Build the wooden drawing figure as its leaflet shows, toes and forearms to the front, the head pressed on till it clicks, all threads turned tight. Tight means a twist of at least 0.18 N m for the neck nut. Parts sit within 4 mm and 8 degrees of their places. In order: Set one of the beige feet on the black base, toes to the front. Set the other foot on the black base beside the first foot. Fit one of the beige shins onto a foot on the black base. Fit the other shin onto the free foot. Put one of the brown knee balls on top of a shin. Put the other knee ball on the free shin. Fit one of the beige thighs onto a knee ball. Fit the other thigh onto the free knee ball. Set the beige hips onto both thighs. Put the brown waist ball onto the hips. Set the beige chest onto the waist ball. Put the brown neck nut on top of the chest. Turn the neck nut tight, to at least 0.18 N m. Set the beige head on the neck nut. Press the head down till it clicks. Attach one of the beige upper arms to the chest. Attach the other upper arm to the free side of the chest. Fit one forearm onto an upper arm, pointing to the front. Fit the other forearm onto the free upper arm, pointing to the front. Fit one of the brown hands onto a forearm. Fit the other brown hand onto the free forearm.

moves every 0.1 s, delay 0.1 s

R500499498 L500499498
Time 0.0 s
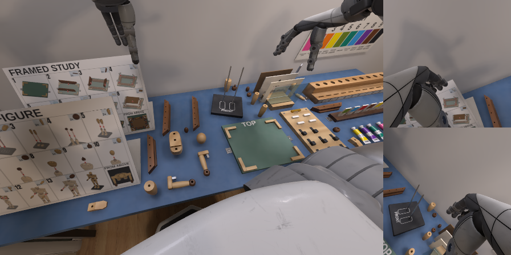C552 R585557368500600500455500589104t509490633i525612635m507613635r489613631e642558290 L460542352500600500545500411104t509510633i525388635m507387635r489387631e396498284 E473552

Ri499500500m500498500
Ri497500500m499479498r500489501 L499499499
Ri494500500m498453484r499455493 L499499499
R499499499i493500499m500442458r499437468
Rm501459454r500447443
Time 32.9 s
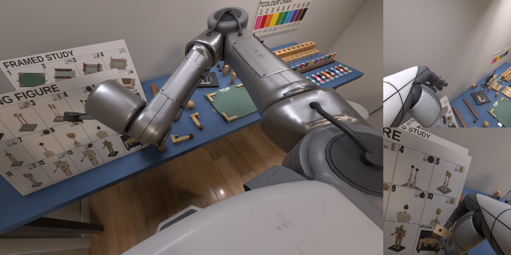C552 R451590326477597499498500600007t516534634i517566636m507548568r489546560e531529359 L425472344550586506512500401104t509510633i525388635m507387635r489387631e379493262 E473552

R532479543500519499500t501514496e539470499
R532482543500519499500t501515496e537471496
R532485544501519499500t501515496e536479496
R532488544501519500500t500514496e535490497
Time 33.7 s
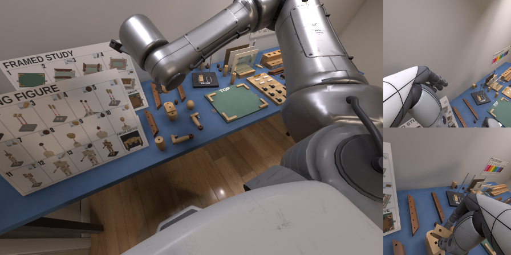C552 R475578361480597510546501589007t516534634i517566636m507548568r489547560e558517357 L425472344550586506512500401104t509510633i525388635m507387635r489387631e379493262 E473552

R532492544501519500500t500514496
R532491545501519500500t500514496e518498496
R532491544501518500500t500514496e514491494
R532490544501518500500t500514496e510486493
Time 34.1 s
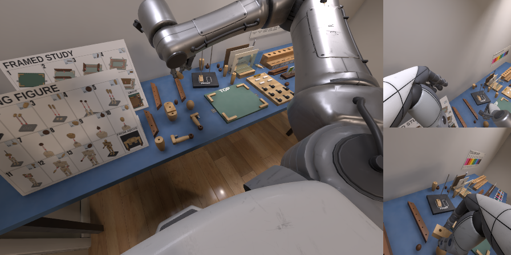C552 R490575382484598515570501571007t516534634i517566636m507548568r489547560e569515354 L425473344550586506512500401104t509510633i525388635m507387635r489387631e379493262 E473552

R532489544501519500500t500514496e506490495
R531488544501519499500t500514496
R531487544500518499500t500514496
R530486544501518500500t500514496
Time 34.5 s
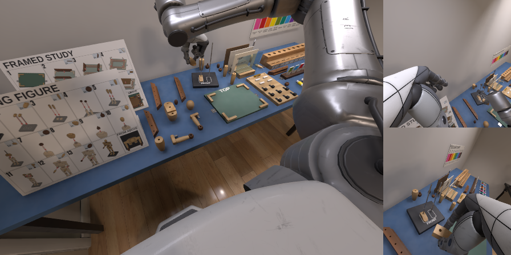C552 R502571398488598519585500553007t516534634i517566636m507548568r489547560e572512353 L425472344550586506512500401104t509510633i525388635m507387635r489387631e379493262 E473552

R531484544501519500500t500514496e490492500
R530483543501519499500t500514496e485490500
R529481543501518499500t500514496e481495503
R528484541501517499500t500514496e478499504
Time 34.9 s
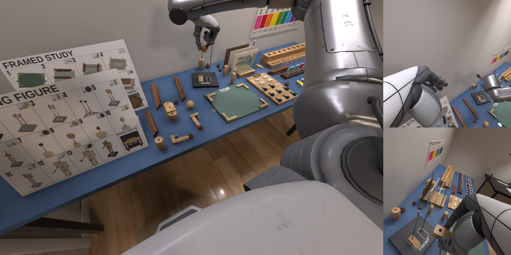C552 R517565419494598520597501526007t516534634i517566636m507548568r489547560e568510353 L425472344550586506512500401104t509510633i525388635m507387635r489387631e379493262 E473552

R524490535501515500500t500514496e476497504
R518497526502512500500t500514496e478501505
R510507514t500514496
R503515505501502499500t500514496
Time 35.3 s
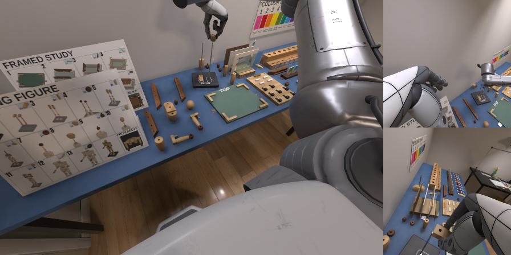C552 R526562431497598521600501508007t516534634i517566636m507548568r489547560e563509353 L425473344550586506512500401104t509510633i525388635m507387635r489387631e379493262 E473552

R499512500t500514496
R499504499501500499500t500514496i503485495
Rt500514496
Rt499514496
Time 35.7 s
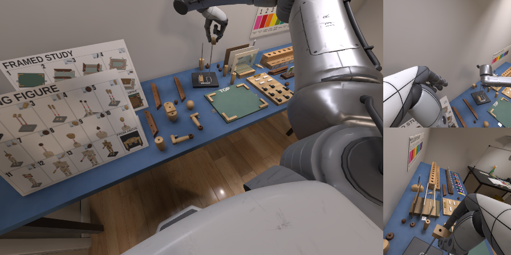C552 R527566433499598522600500506007t516534634i517566636m507548568r489547560e562512354 L425473344550586506512500401104t509510633i525388635m507387635r489387631e379493262 E473552

R500499498t500514496
Rt500514496
R499500499500501500500t500514496
R498500499500503501500t500514496
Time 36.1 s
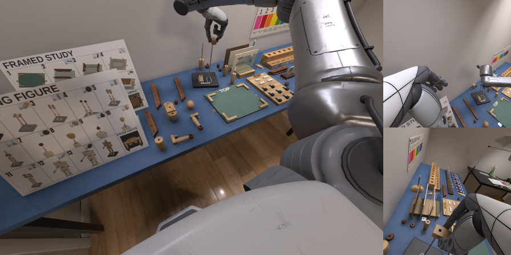C552 R527566433499597522600500506007t516534634i518566636m507548568r489547560e562512355 L425473344550586506512500401104t509510633i525388635m507387635r489387631e379493262 E473552

R498502499500504501500t500514496
R500503499t500514496
R500504498t500514496
R500504498t500514496
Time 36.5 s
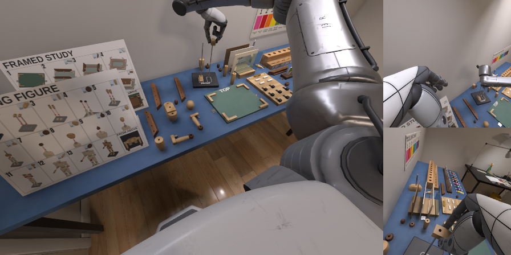C552 R526568433499597522600500502007t516534634i518566636m507548568r489547560e561512355 L425473344550586506512500401104t509510633i525388635m507387635r489387631e379493262 E473552

R500504498t500514496
Rt500514496
Rt500514496
Rt500514496
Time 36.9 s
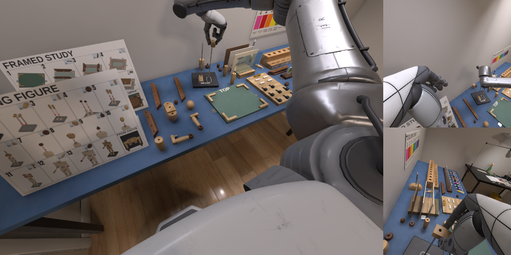C552 R526569433499597522600500502007t516534634i518566636m507548568r489547560e561513355 L425473344550586506512500401104t509510633i525388635m507387635r489387631e379493262 E473552

Rt500514496
Rt500514496
Rt500514496
R498498498t500514496
Rt500514496
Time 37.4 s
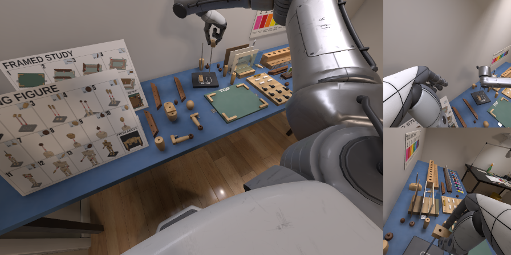C552 R526569433499597522600500502007t516534634i518566636m507548568r489547560e561513355 L425473344550586506512500401104t509510633i525388635m507387635r489387631e379493262 E473552

Rt500514496
Rt500514496
Rt500514496
R498499498t500514496
R499507498t500514496
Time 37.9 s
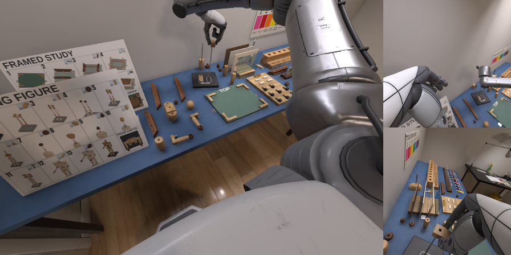C552 R526569433499597522600500502007t516534634i518566636m507548568r489547560e561513355 L425473344550586506512500401104t509510633i525388635m507387635r489387631e379493262 E473552

R499518498t500513496
R499527498500499500500t500513496
R499531498t500513496e496513505
R499532498t500513496
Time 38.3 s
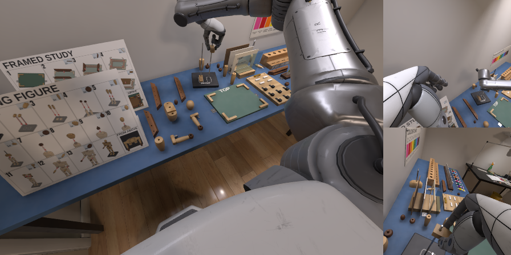C552 R526579433499598522600500503007t516534634i518566636m507548568r489547560e561517356 L425473344550586506512500401104t509510633i525388635m507387635r489387631e379493262 E473552

R499532498t501513496
R499533498500499500500t501513496
R499533498t501513496
R499533498t501513496
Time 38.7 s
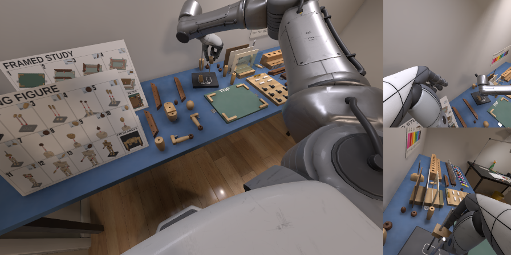C552 R526593433499598522600500503007t516534634i518566636m507548568r489547560e561524358 L425473344550586506512500401104t509510633i525388635m507387635r489387631e379493262 E473552

R499532498t501513496
R499532498t501513496e492517504
R499533498499499500500t501513496e492517503
R499531499t501513496e492519503
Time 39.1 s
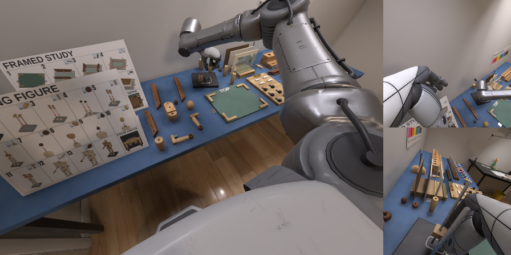C552 R526606433499598522600500503007t516534634i518566636m507548568r489547560e559530359 L425473344550586506512500401104t509510633i525388635m507387635r489387631e379493262 E473552

R499529499500499501500t501513496e494519503
R499522498t501513496e495514502
R499515498t501513496
R499507498t501513496
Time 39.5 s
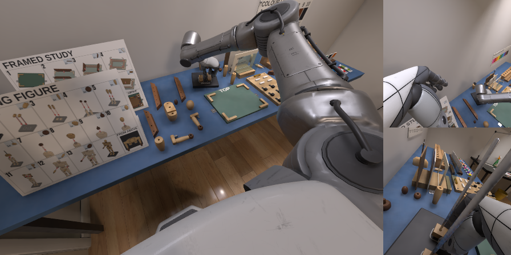C552 R526615433499598522600501504007t516534634i518566636m507548568r489547560e558534360 L425472344550586506512500401104t509510633i525388635m507387635r489387631e379493262 E473552

Rt501513496
Rt501513496
Rt501513496
Rt501513496
R499500499497500500500
R499500499494500500500
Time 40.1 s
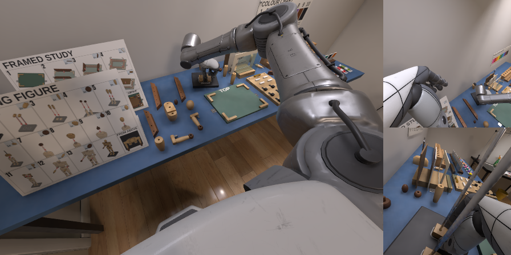C552 R526616433499598521600501504007t516534634i518566636m507548568r489547560e558535360 L425472344550586506512500401104t509510633i525388635m507387635r489387631e379493262 E473552

R499501500493501500500
R499500499494501500500
R499500499496501500500
R499500499498500500500
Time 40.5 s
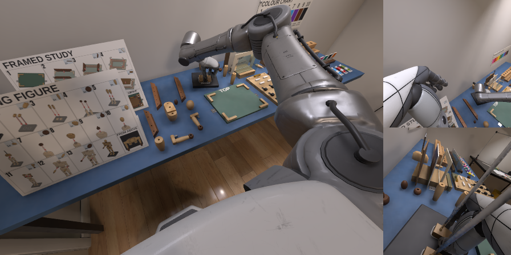C552 R526617433499599513600501503007t516534634i518566636m507548568r489547560e555537361 L425472344550586506512500401104t509510633i525388635m507387635r489387631e379493262 E473552

hold
hold
R499499498t501511497i501487496
R499498498t500505499i500494498
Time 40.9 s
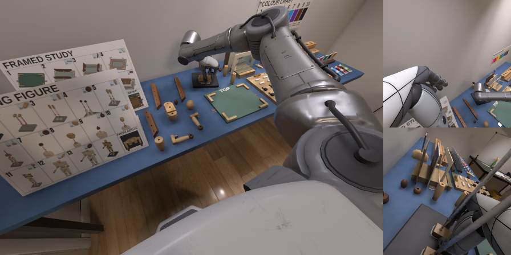C552 R526617433499599512600501503007t516534634i518566636m507548568r489547560e554537361 L425472344550586506512500401104t509510633i525388635m507387635r489387631e379493262 E473552

R500496498t500499500i501500500
R500493497i501500500
R500485496t500499500i500501500
R501478495
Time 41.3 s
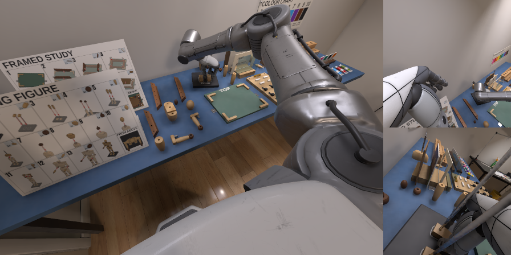C552 R526614433499599512600501503010t516532634i518569636m507548568r489547560e555535360 L425472344550586506512500401104t509510633i525388635m507387635r489387631e379493262 E473552

R506472493503499500500t500498500i500502500
R512472490506498500500t499494499i500506499m500500502r500499502
R524478487511498501500t498491500i499509500m500499505r500498506e539479490
R531487484516497502500t498490500i499510500m500500506r500497507e547482487
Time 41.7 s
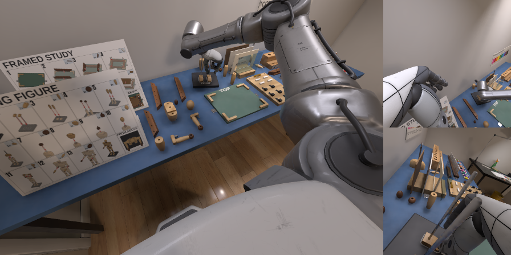C552 R529605430499598518600501505016t515529634i518572635m507548569r489546561e562530359 L425472344550586506512500401104t509510633i525388635m507387635r489387631e379493262 E473552

R535492481518496502500i499507500m500500507r500498507e554490483
R534495480518495502500m500500506r500499505e559510481
R532496482516496502500m500499505e562538480
R531495485516497502500m500499503r500500502e556550479
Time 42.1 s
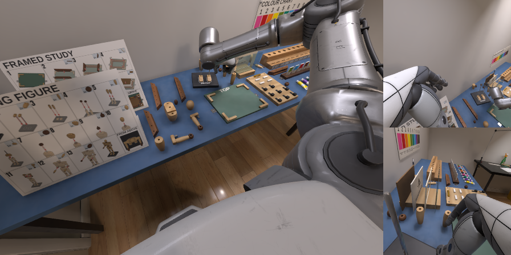C552 R544601424493590544599502512028t514520634i516581636m507547578r489544570e591530350 L425472344550586506512500401104t509510633i525388635m507387635r489387631e379493262 E473552

R533494486517497502500e553551474
R534494484518496502500m500500501e550548469 Le501500502
R533497485517496502500e542545468
R529504491516497502500e532542471
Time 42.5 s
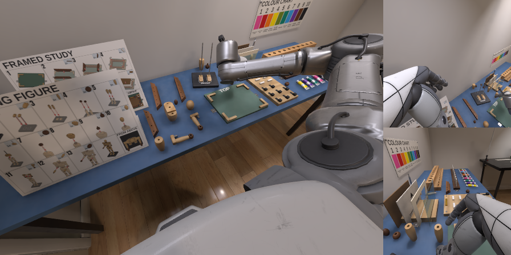C552 R557599418488577563598501517028t514520634i516581635m507547580r489544571e611549338 L425473344550586506512500401104t509510633i525388635m507387635r489387631e379493262 E473552

R520513499512498501500e519538480
R508520506e504536492
R501518508e495530500
R499509504
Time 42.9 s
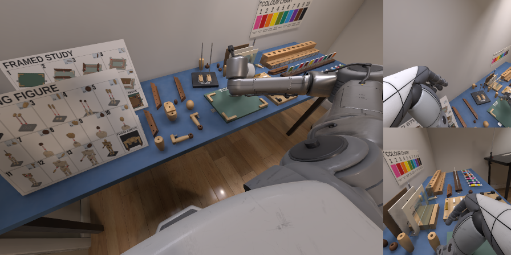C552 R561605420486570570598500519028t514520634i516581635m507547580r489544571e615562332 L425473345550586506512500401104t509510633i525388635m507387635r489387631e379493262 E473552

hold
hold
hold
R499506506t501504500i500496500e495513502
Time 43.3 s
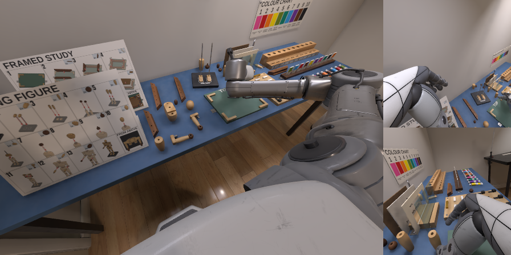C552 R561605420486570570598500519028t514520634i516581635m507547580r489544571e615563333 L425473344550586506512500401104t509510633i525388635m507387635r489387631e379493262 E473552

R498512513t500502500i500498500e490525503
R498515515t500507499i500494499m500500499r500500499e488532502
R498512513t500502500i499498500m500500501r500500501e488530501
R497511511t500502500i500497500m499500500r500499500e488527501
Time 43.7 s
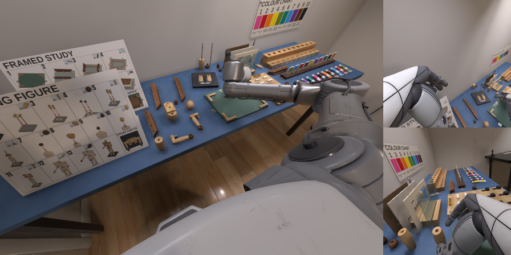C552 R561611426486570570598500519020t514525634i516577635m507547580r489544571e612573333 L425473344550587506512500401104t509510633i525388635m507387635r489387631e379493262 E473552

R497509509t500506499i501493499m500500498r500500498e488524501
R498506505t499500500i500499500m500501500r500500499e491516501
Rm500500501r500500501
hold
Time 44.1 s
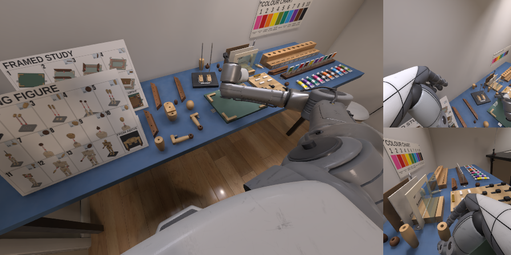C552 R560614429486570570598500519019t515526634i517575635m507547579r489543571e609579333 L425473344550586506512500401104t509510633i525388635m507387635r489387631e379493262 E473552

R500499499r500500501
Rt500501500i500499500
Rt501505500i500495500
hold
Rt501504500i500495500
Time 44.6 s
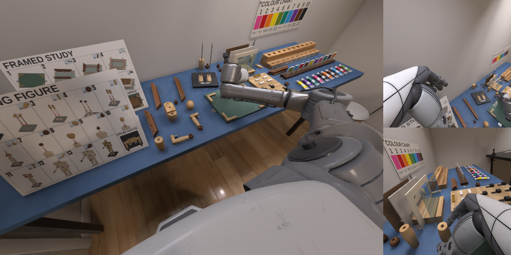C552 R560614429486570570598500519018t515527634i516575635m507547580r489543572e609579333 L425473344550586506512500401104t509510633i525388635m507387635r489387631e379493262 E473552

Rt501503500i500495500
Rt500503500i500495500
Rt500499500i500499500
Rt500505499i500494498m500500499r500500499
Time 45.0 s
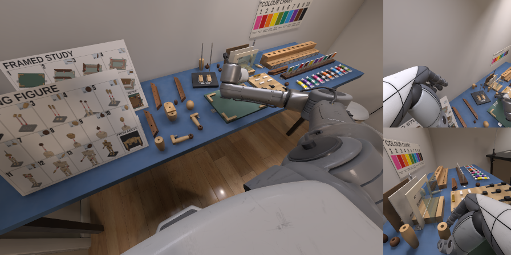C552 R560614429486570570598500519012t515530634i517569636m507547580r489543572e609579333 L425473344550586506512500401104t509510633i525388635m507387635r489387631e379493262 E473552

Rt501511497i502489496m500500497r500500497
Rt501515496i502487496m500500496
R500496498t501514496r500500497 L500499498500500499500
R500487498t501515496m500500497r500500497e498504500 L501500499500500495500
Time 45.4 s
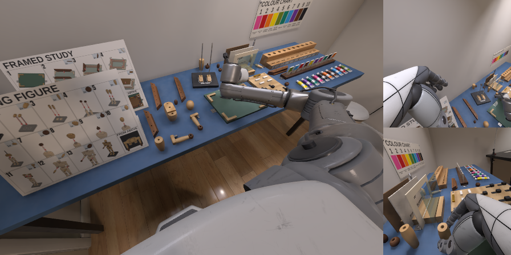C552 R560614429486570570598500519010t515531634i517567635m507547577r489543569e609579333 L425473344550586506512500401104t509510633i525388635m507387635r489387631e379493262 E473552

R499477499t501514496i501488496m500500497r500500497e497506500 L504500501501500490500
R497469500500498500500t501509498i501492498m500500497r500500497e498498503 L506501502501500485500
R494465500501496500500t500505499i500495499m500500497r500501497e501488504 L508502503501500482500
R488463502501490500500t500505499m500500497r500501497 L508502504500500480500
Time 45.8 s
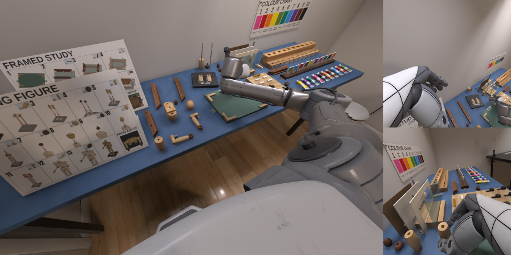C552 R560605429485570570598500521010t515531634i517568635m507547573r489543565e609578333 L428472346562578507512499401104t509510633i525388635m507387635r489387631e375499263 E473552

R482462503500485500500t500506499r500501498 L509502504500500479500
R479461504500482500500t500506499m500501498r500502499 L510502504501500479500
R478462505500481500500t500507498e505478503 L510502504501500479500
R477461505500481500500t500508498i501492498r500501499e503478504 L510502504501500479500
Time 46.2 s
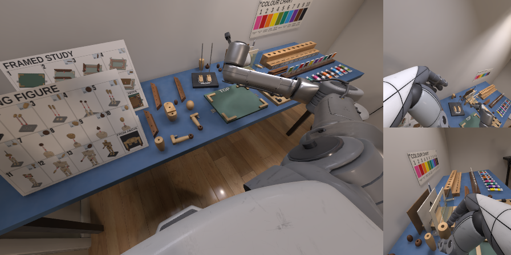C552 R552590431471570566591500541011t515531634i516568635m507548570r489545562e612570334 L433473348582557507512496401104t509510633i525388635m507387635r489387631e371510265 E473552

R477461505500481500500t500510497i501491497m500500498e502478504 L510503504501500479500
R477461505501481500500t501511497i502489497r500501498e501479504 L510503504501500479500
R478461505501480500500t501512497i502488497m500501498 L511503504501500478500
R478462505500480500500t501513496i502487496 L511503504501501479500
